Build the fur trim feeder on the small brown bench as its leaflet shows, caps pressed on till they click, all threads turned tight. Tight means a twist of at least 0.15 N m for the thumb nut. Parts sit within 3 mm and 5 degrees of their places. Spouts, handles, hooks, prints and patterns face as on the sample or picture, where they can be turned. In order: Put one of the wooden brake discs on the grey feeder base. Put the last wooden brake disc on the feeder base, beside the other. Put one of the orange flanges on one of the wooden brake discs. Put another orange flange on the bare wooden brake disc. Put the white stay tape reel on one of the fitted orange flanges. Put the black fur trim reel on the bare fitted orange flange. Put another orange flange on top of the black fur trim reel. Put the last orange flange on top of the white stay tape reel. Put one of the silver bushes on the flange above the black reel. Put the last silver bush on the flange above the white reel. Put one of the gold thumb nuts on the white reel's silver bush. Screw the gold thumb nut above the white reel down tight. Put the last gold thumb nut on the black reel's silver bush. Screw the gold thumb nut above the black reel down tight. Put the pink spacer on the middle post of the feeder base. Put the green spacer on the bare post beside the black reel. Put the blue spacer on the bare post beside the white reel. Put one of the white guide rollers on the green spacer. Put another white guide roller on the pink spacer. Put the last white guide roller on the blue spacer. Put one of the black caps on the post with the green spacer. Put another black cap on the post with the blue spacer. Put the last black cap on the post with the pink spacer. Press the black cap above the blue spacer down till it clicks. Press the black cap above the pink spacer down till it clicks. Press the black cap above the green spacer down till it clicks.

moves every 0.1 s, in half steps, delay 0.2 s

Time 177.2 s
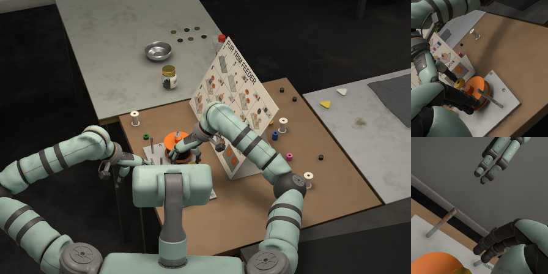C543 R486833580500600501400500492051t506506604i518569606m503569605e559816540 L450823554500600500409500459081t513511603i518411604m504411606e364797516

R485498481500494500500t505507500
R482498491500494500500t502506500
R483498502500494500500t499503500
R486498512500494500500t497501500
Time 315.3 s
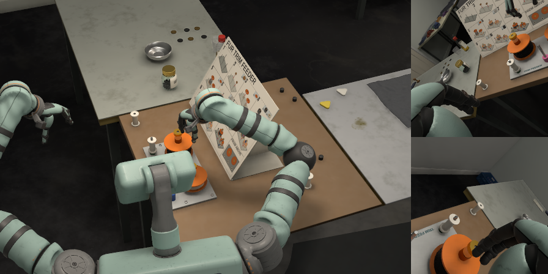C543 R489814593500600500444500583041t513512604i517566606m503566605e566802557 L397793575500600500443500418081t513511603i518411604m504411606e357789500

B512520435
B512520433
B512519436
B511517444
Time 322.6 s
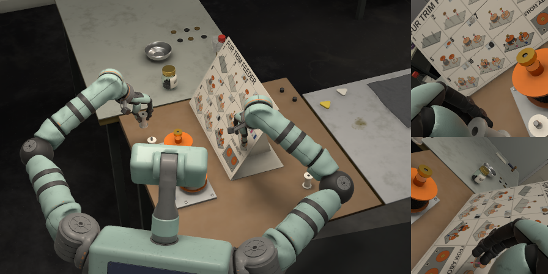C543 R527814591500600500475500597041t513512604i517566606m503566605e587802529 L452822620500600501421500438012t512474604i519450605m503449605e382803561

L544468403498516501500
L542476408497514499500
L537486420499510498500
L528502440
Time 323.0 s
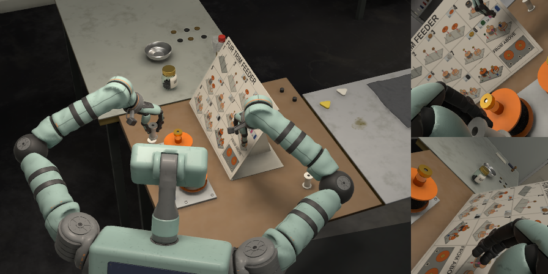C543 R527814591500600500475500597041t513512604i517566606m503566605e587802529 L461815599499600501415500448012t512474604i519450605m503449605e379797558

L515518465
L507528483497502499500
L503530492t503488497i498509497m500505498
L501522497
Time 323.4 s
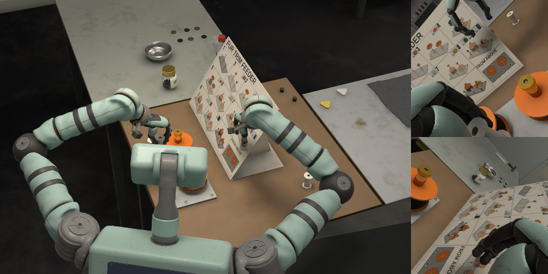C543 R527814591500600500475500597041t513512604i517566606m503566605e587802529 L467818588500600501413500450012t512474604i519450605m503449605e379796558

L499508498
hold
hold
Lt500487496i500510497m501503498
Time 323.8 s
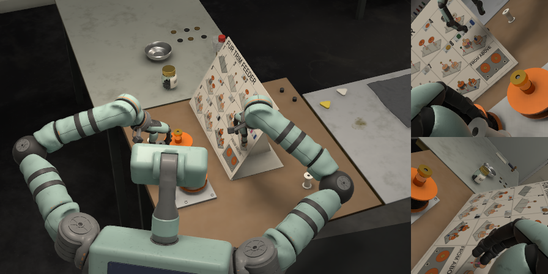C543 R527814591500600500475500597041t513512604i517566606m503566605e587802529 L467822588500600500413500451012t514474605i517450606m503450605e378798558

hold
hold
L500498500
hold
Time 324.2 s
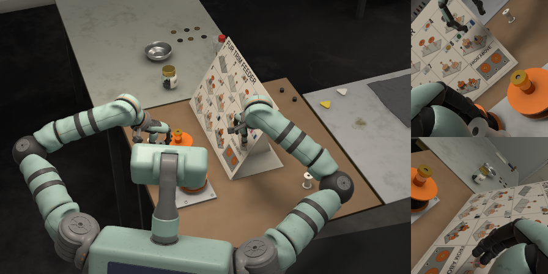C543 R527814591500600500475500597041t513512604i517566606m503566605e587802529 L467822588500600500413500451012t513474605i518450606m504450605e378798558

hold
hold
L500506500
L500514500
L500514500
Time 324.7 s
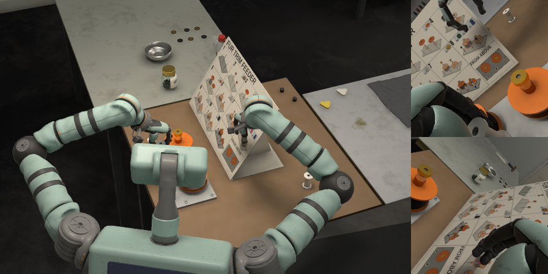C543 R527814591500600500475500597041t513512604i517566606m503566605e587802529 L467822589500600500413500451012t513474604i518450606m504450605e378798558

L499510498
L499506498
L499504498
L501504497
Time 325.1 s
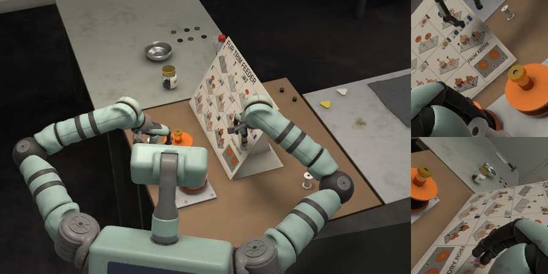C543 R527814591500600500475500597041t513512604i517566606m503566605e587802529 L467826589500600500413500451012t513474604i518450606m504450605e378800558

L501504497
L499502498
hold
hold
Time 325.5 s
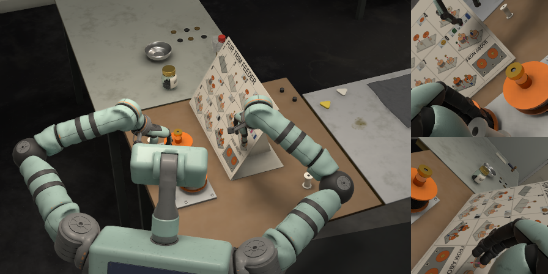C543 R527814591500600500475500597041t513512604i517566606m503566605e587802529 L467827589500600500413500451012t513474604i518450606m504450605e378801558

L501504497
L501514497
L501524497
L499534498
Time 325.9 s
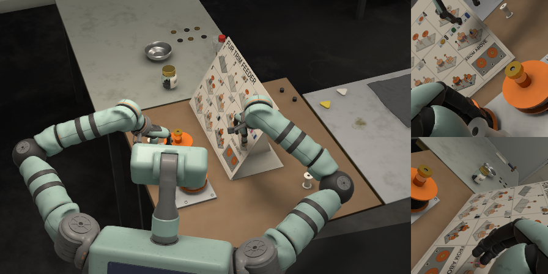C543 R527814591500600500475500597041t513512604i517566606m503566605e587802529 L467829589500600500413500451012t513474604i518450606m504450605e377802558

L499538498
L499536498
L501528497
L501518497
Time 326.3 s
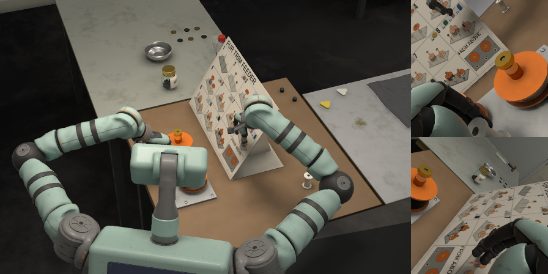C543 R527814591500600500475500597041t513512604i517566606m503566605e587802529 L467835589500600500413500451012t513474604i518450606m504450605e377805558

L501506497
hold
hold
Rt500497500i500503500m500503500 Lt500494498i500505498m500502499
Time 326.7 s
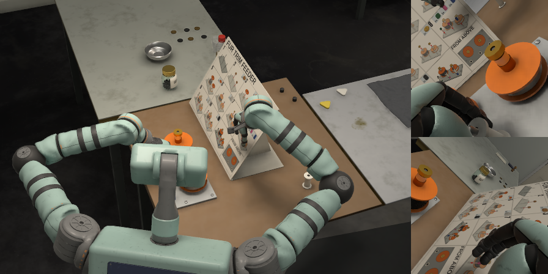C543 R527814591500600500475500597041t513512604i517566606m503566605e587802529 L467840589500600500413500451012t513474605i518450606m504450605e376807558

L499498498500498500500t501500500i500501500m500501500
Lt500501500i500499500m500499500
L499498498500502500500t500501500i500498500m500498500
Lt500501500i500497500m500497500
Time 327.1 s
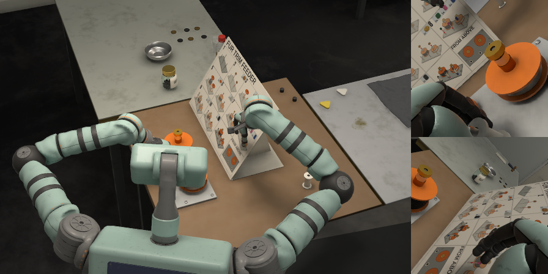C543 R527814591500600500475500597045t513511604i517568606m503568605e587802529 L467840589500600500413500450013t513475605i518450606m504450605e376807558

R503496496 L502494499500498500500t500502500i500497500m500497500
R513486486500496500500 L501478497t500508500i500490500m500492500
R527474474500490500500 L501460497t500512499i500487499m500487500
R547460460500482500500 L499442498t500509499
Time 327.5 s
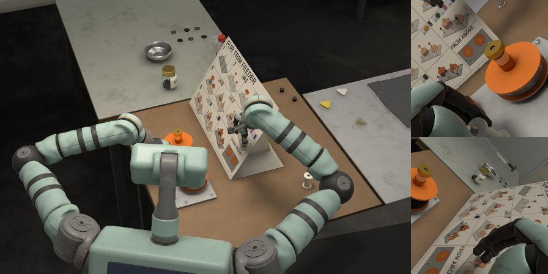C543 R527814591500600500475500597047t513510604i518569606m503569605e587802528 L467840589500600500413500450018t513477605i518447606m504447605e376807558

R563454452500476500500 L496434500t500505500
R569460451501470502500 L482442509
R572474456501466502500 L467454524
R573494467500464500500 L452464538500502500500
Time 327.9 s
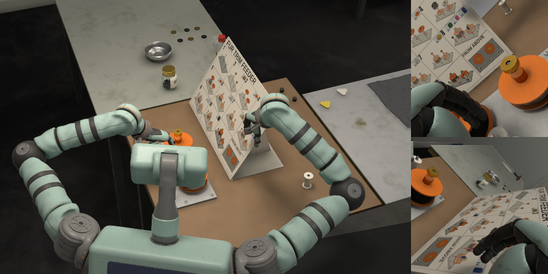C543 R536807583500600500463500593047t513510604i518569606m503569605e594800520 L466829589500600500413500450040t513487604i518434605m504435605e377802558

R573512475500462500500 L441472547t500499500
R575534488500464500500 L444476545
R575552497499466498500e514544479 L453478536
R574564504499470498500 L464484526
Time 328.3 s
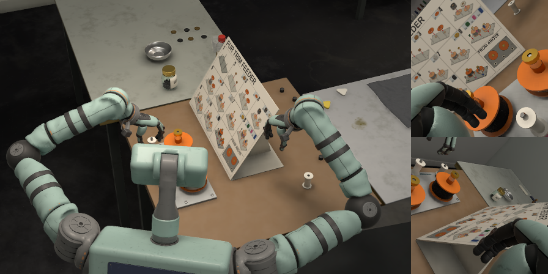C543 R552805576499600501440498580047t513510604i518569606m503569605e601803508 L457822597500600499413500451042t513488605i518434605m504434605e374800555

R571570510499474498500 L475490517
R566572513498478496500 L488494506
R558570512498480496500
R542564507499486498500 L499496498
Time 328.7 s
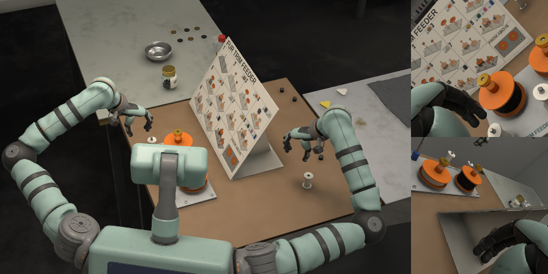C543 R569819577499600501423499564047t513510604i517569606m503569605e604812503 L449819603500600499413500451041t513487605i518434605m504434605e372800553

R524556503502492499500
R512542501502496499500
R504528498
R498514496499500498500
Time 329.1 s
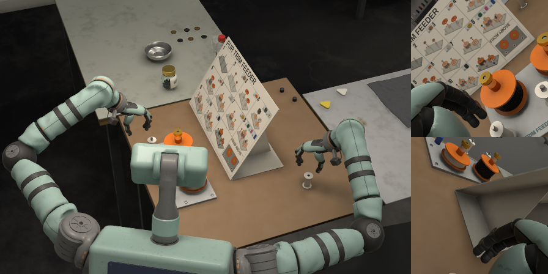C543 R579835579499600500416499554047t513510604i517569606m503569605e604821502 L448818604500600500413500451041t513487605i518434605m504434605e372799553

hold
hold
hold
hold
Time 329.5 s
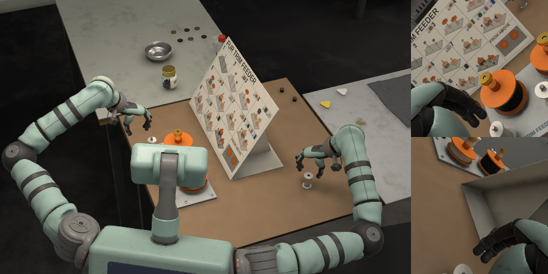C543 R579839579500600500416500554047t513510604i517569606m503569605e604822502 L448818604500600500413500451041t513487605i518434605m504434605e372799553

R497496499
hold
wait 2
R499510498
R497524499
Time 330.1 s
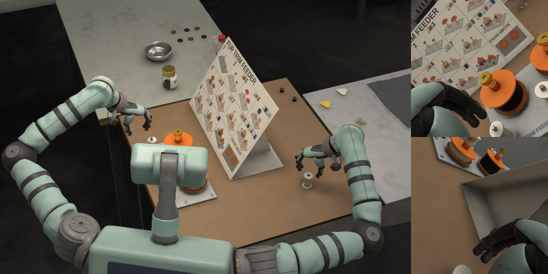C543 R579839580500600500416500554047t513510604i517569606m503569605e604822502 L448818604500600500413500451041t513487605i518434605m504434605e372799553

R499532498
R500530500
R499522498
R499512498
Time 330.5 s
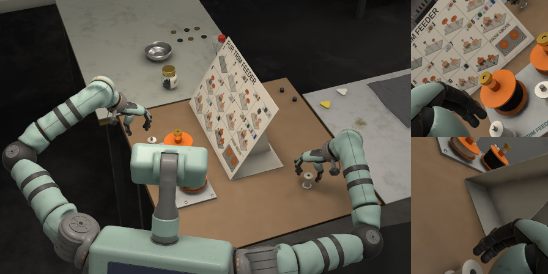C543 R579844580500600500416500554047t513510604i517569606m503569605e604824501 L448818604500600500413500451041t513487605i518434605m504434605e372800553

R499504498
hold
hold
Rt500506500i500495500m500495500
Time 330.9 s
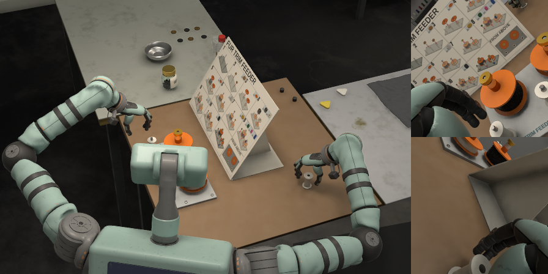C543 R579847580500600500416500554047t513510604i517569606m503569605e604826501 L448818604500600500413500451041t513487605i518434605m504434605e372799553

Rt500512500i500489500m500489500
Rt500512500i500488500m500488500
Rt500511500i500486499m500488500
Rt500510500i500492500m500488500
Rt500510500i500494500m500495500
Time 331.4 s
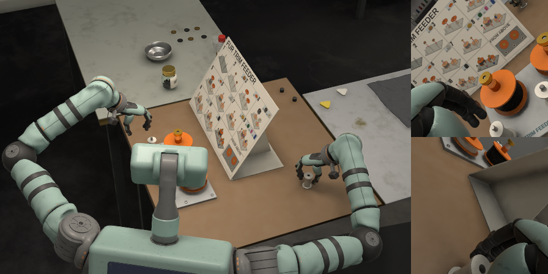C543 R579847580500600500416500554025t513520605i517558606m503558605e604826501 L448818604500600500413500451041t513487605i518434605m504434605e372799553

Rt500498500i500499500m500495500
Rt500502498i500495498m500499499
Rt501507497i500492497m500497498
Rt501513496i500492497
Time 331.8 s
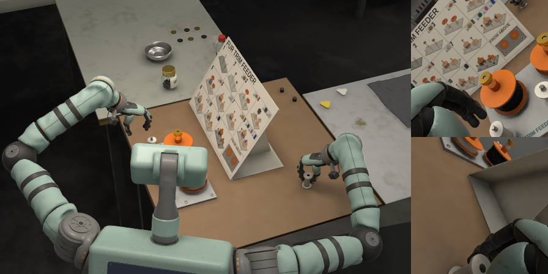C543 R579847580500600500416500554015t513524605i518552606m503551606e604826501 L448818604500600500413500451041t513487605i518434605m504434605e372799553

R498486496
R498468496t500508498i499495499
R489458497
R471460492
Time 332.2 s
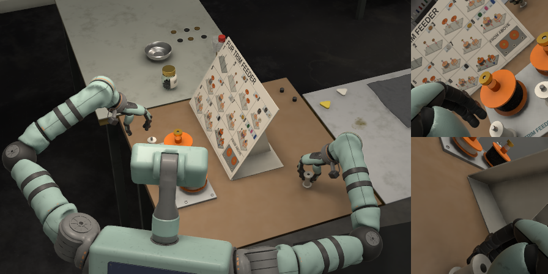C543 R579846580500600500416500554012t513526604i518551605m503550605e604826501 L448818604500600500413500451041t513487605i518434605m504434605e372800553

R447462489i500494498
R420462485
R405464482
R399464480t501509497i499493497m501497499
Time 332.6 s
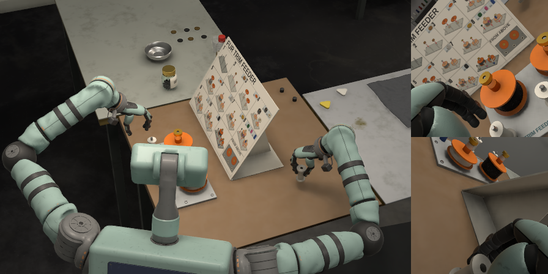C543 R570838578500600500416500554013t513526604i518551606m503550605e604822502 L448818604500600500413500451041t513487605i518434605m504434605e372799553

R396466482t501510497i499492497e483498541
R396468482t501511497e479500547
R396468482
R393468481
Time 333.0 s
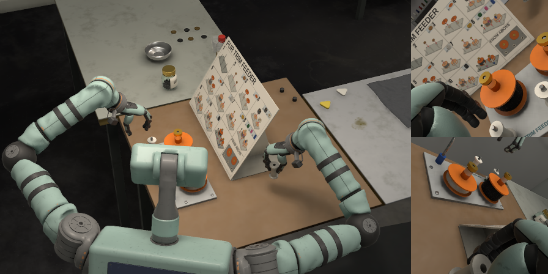C543 R548831575501600500416501554012t513525604i518550605m504550605e602819507 L448818604500600500413500451041t513487605i518434605m504434605e372800553

R393468481 L498496496
R394470483
R394470483
R394470483
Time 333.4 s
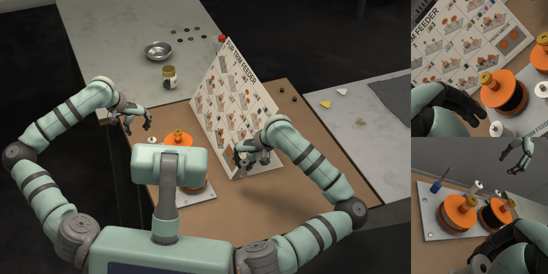C543 R526825571501600500416501554012t513526604i518550605m504550605e596815518 L448818604500600500413500451041t513487605i518434605m504434605e372800553

R394470483e435480566
R396470482501498502500e429480562
R396470482e426474557
R398472481e425472550
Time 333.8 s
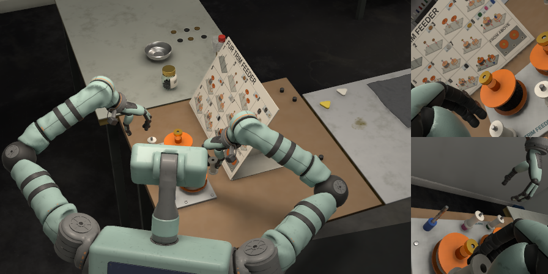C543 R503819568501600500416501554012t513526604i518550605m504550605e585809532 L448818604500600500413500451041t513487605i518434605m504434605e372800553

R406476484
R421482487
R443496489
R467514493
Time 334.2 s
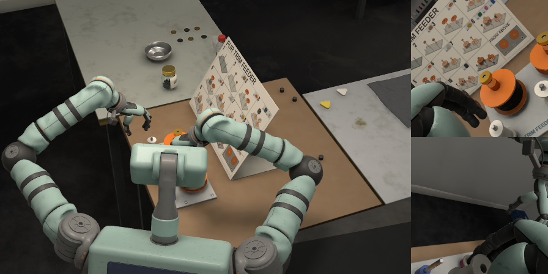C543 R481814565501600500416501554012t513526604i518550605m504550605e568802542 L448818604500600500413500451041t513487605i518434605m504434605e372800553

R487526496
R498530496
R501522497
hold
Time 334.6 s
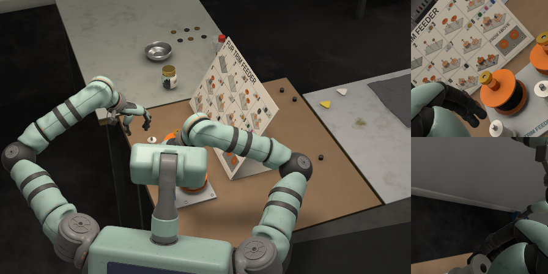C543 R475818564500600500416500554012t513526604i518550605m504550605e562802546 L448818604500600500413500451041t513487605i518434605m504434605e372800553

hold
hold
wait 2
R504498498t502511497
hold
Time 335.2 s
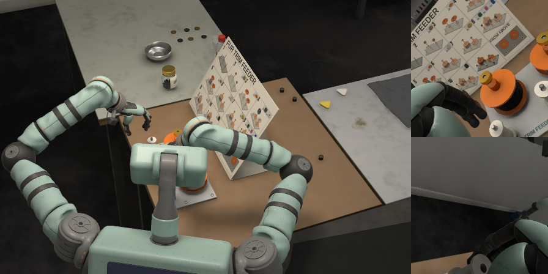C543 R475820564500600500415500553012t513526604i518550605m504550605e562804546 L448818604500600500413500451041t513487605i518434605m504434605e372800553

hold
Rt501507498i500494498m500498499
hold
R502498499
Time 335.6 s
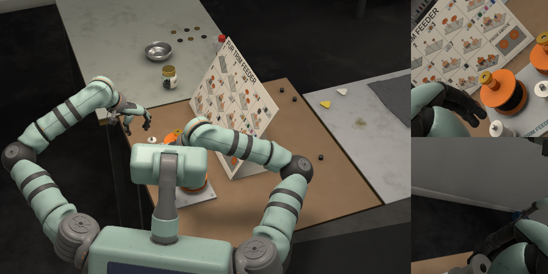C543 R475820564500600500415500553012t513526604i518551605m504550605e562804546 L448818604500600500413500451041t513487605i518434605m504434605e372800553

R502506499m500499500
R502512499
R502512499
R502508499
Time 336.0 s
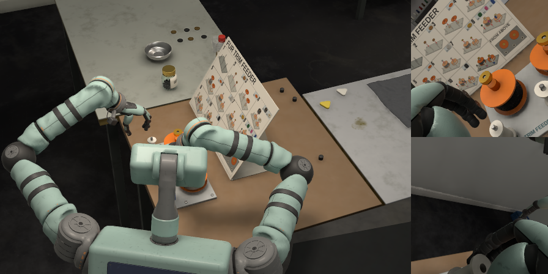C543 R475822564500600500415500553013t513525604i518551605m504550605e563805546 L448818604500600500413500451041t513487605i518434605m504434605e372800553

R501506497
R501506497
R501506497
R501504497
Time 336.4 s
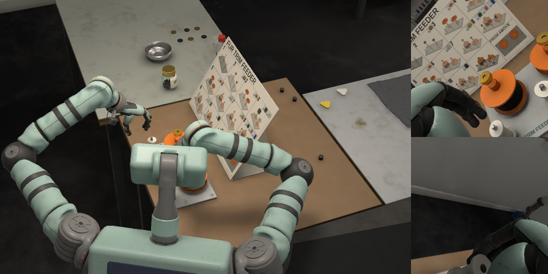C543 R475824564500600500415500553013t513525604i518551605m504550605e563807546 L448818604500600500413500451041t513487605i518434605m504434605e372800553

R501502497
hold
hold
hold
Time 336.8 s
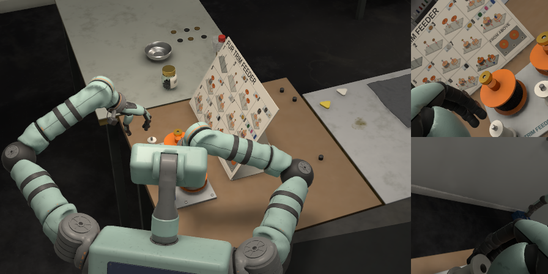C543 R475826564500600500415500553013t513525604i518551605m504550605e563808546 L448818604500600500413500451041t513487605i518434605m504434605e372800553

R502504499
R502514499e498524501
R502524499e500534500
R502532499
R501538497
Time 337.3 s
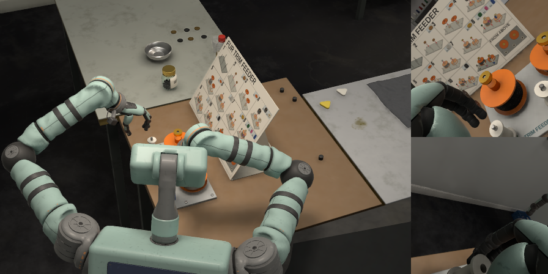C543 R475827564500600500415500553013t513525604i518551605m504550605e563810546 L448818604500600500413500451041t513487605i518434605m504434605e372800553

R501536497
R502528499
R502518499
R501506497
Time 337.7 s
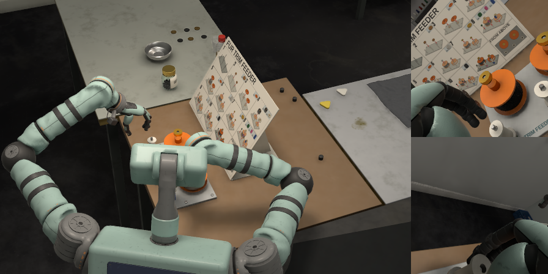C543 R475836564500600500415500553013t514525604i518550605m504550605e564817545 L448818604500600500413500451041t513487605i518434605m504434605e372800553

hold
hold
Rt500504499i500497499
R501498497500498500500t500501500i500499500m500499500
Rt500499500i500501500m500501500
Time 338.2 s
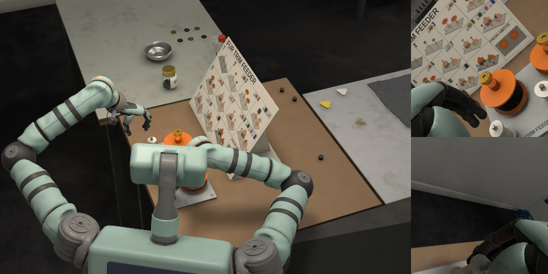C543 R475838564500600500415500553013t514525604i518550605m504550605e564819545 L448818604500600500413500451041t513487605i518434605m504434605e372800553

R502496499500502500500t500498500i500502500m500502500
R502496499500500500500t500498500i500503500m500503500
R501494497t500497500i500503500m500504500 L500494500
R501478497t500492500i500509500m500511500 L491484509
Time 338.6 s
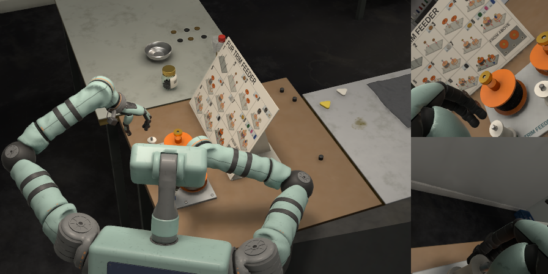C543 R475838564500600500415500553016t514523604i518552605m504551605e564819545 L448818604500600500413500451041t513487605i518434605m504434605e372800553

R501460497t500492500i500510500m500511500 L479472520502498499500
R505446497500502500500t499494500 L465456532502494499500
R512442496500504500500i499504500 L452444543500492500500
R537452494500506500500 L447438546500490500500
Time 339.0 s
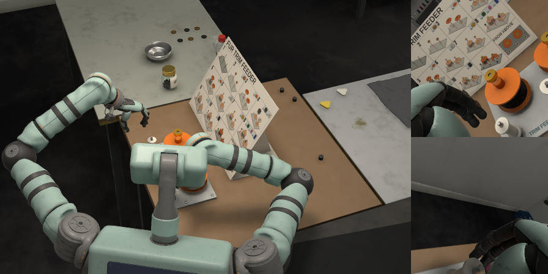C543 R475834564500600500415500553031t513517604i518560605m503561605e564815545 L445816606500600500413500450041t513487605i518434605m504434605e372799553

R565464495501508502500e551492473 L446436548503488501500
R588470495501506502500e570506461 L449434549501488502500
R600474493501506502500 L453436552501488502500
R605476493502506504500 L465442550501490502500
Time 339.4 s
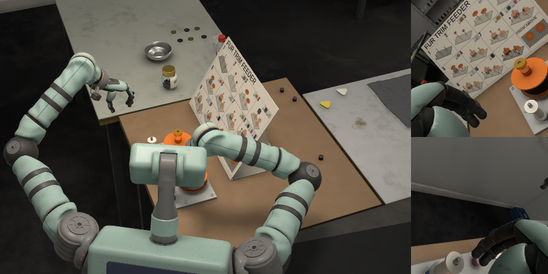C543 R483824564499600501418499557037t513514604i518564605m503564605e570808542 L434803617501600500417501444041t513487605i518434605m504434605e375794554

R606480492503504505500 L476450544
R607484494505500504500 L485464532502496504500
R607486498505500506500 L492476520
R607488505505502506500e554524422 L496486509
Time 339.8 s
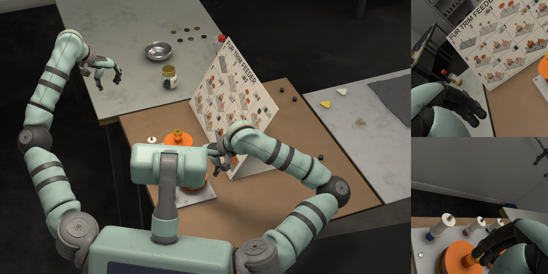C543 R505820563496600502420495560037t513514604i517564605m503564605e588809528 L425791628501600499421500439041t513487605i518434605m504434605e385788559

R605492511505504504500
R603498521502510504500
R601502529502518504500
R594508537500526500500
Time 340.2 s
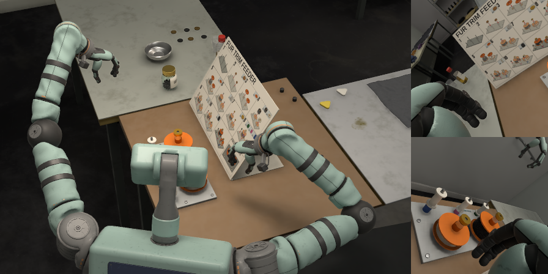C543 R528818564491599507421489560037t513514604i517564605m503564605e601813510 L424788631500600500421500438041t513487605i518434605m504434605e390785560

R584512544498532496500
R572516551497536495500
R561518552497536495500
R555518553495536496500
